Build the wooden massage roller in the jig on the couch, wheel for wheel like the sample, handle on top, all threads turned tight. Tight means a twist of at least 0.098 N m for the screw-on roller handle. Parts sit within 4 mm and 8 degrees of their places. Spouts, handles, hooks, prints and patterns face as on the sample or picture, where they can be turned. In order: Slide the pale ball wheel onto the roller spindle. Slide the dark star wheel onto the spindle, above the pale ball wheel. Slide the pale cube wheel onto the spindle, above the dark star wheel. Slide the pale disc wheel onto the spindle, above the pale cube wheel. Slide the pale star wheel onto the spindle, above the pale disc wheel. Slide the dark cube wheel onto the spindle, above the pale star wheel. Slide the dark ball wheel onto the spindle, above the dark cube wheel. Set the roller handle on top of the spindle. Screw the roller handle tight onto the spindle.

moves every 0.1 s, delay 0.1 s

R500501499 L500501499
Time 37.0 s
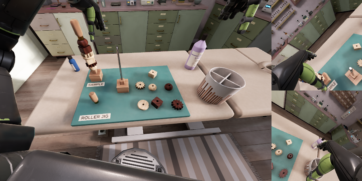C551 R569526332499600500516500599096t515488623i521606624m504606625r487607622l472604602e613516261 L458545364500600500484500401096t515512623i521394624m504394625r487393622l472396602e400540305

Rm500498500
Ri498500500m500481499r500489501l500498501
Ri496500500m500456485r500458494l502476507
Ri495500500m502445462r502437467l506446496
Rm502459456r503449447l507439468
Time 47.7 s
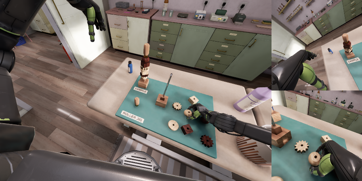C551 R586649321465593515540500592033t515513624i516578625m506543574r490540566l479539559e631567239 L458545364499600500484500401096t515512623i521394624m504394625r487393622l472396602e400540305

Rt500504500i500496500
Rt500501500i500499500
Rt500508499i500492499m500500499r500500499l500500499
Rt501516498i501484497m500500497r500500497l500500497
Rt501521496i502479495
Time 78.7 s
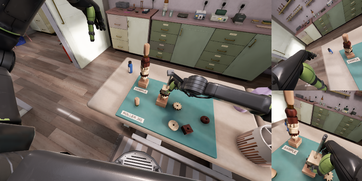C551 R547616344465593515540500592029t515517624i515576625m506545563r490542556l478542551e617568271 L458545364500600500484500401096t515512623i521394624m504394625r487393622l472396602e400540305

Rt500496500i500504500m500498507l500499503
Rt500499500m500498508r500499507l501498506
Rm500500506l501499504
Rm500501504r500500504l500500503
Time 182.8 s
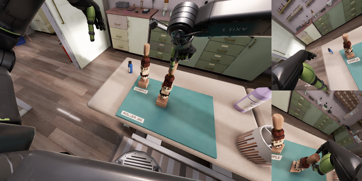C551 R545572345500600501569499573022t512521624i515572625m506544563r490543556l478542551e588511281 L458545364500600500484500401096t515512623i521394624m504394625r487393622l472396602e400540305

R501492498t502495500m500498507r500498507l501498506
R501482498t501499500i500501500m500500506r500500504l501499503
R503474496t501495500i500505500m500501504r500500504l500500502
R513477487t500490500i500510500m500501503l500500502
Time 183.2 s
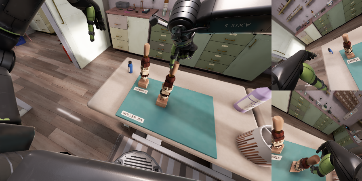C551 R545567344500600501569499572031t514515624i515578625m506543572r490541563l479539556e588509279 L458545364500600500484500401096t515512623i521394624m504394625r487393622l472396602e400540305

R525486477r500500502
R535494469t500495500r500500502
R539498465500499500500l500500502e536501466
R540500464r500499501e537504462
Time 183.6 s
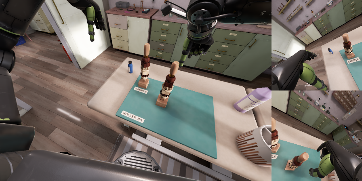C551 R556561334500600501569499573045t514506624i515588625m506543574r490541565l478539558e602508267 L458545364500600500484500401096t515512623i521394624m504394625r487393622l472396602e400540305

R539501465e535509462
R533501469499499500500e530511466
R526501475
R516501485
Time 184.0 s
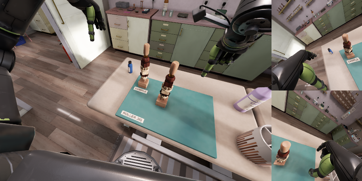C551 R571561321500600501567500574045t515506624i515588625m506543574r490540566l478539560e615513253 L458544364500600500484500401096t515512623i521394624m504394625r487393622l472396602e400540305

R508501492
R503501497500500499500
hold
hold
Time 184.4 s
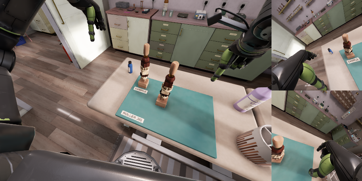C551 R574561318500600501567499574045t515506624i515588625m506543574r490540566l478539560e617515251 L458545364500600500484500401096t515512623i521394624m504394625r487393622l472396602e400540305

hold
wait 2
R499500499
hold
hold
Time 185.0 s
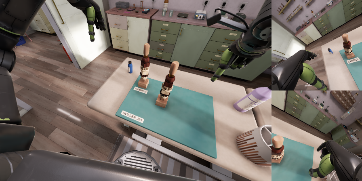C551 R574561318500600500567499574045t515506624i515588625m506543574r490540566l478539560e617514251 L458545364500600500484500401096t515512623i521394624m504394625r487393622l472396602e400540305

hold
hold
hold
hold
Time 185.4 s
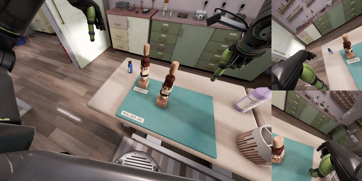C551 R574561318500600500567499574045t515506624i515588625m506543574r490540566l478539560e617514251 L458545364500600500484500401096t515512623i521394624m504394625r487393622l472396602e400540305

hold
hold
hold
hold
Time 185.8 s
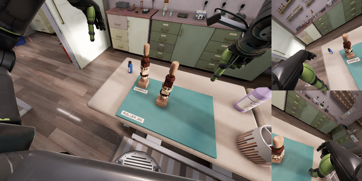C551 R574561318500600500567499574045t515506624i515588625m506543574r490540566l478539560e617514251 L458545364500600500484500401096t515512623i521394624m504394625r487393622l472396602e400540305

done
